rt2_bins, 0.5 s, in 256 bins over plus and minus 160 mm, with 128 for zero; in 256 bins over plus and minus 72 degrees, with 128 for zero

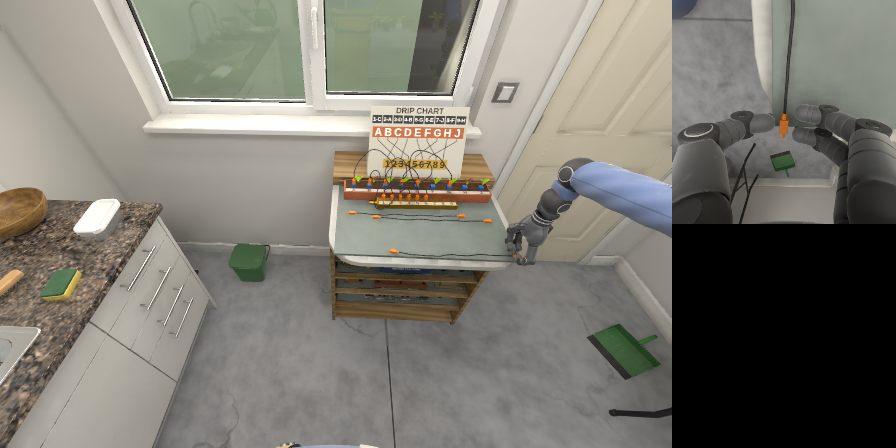R 786 -641 871, 0 1 -100, 100 -7 0, 21, tips 0 -22 159, 15 21 160, -15 21 160. Base. Camera 138 -9 1713, 68 2 -73, 2 -100 -1

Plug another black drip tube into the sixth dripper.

0 127 129 120 128 128 128 219 128 128 128 128 128 128 128 128 128 128 128 128
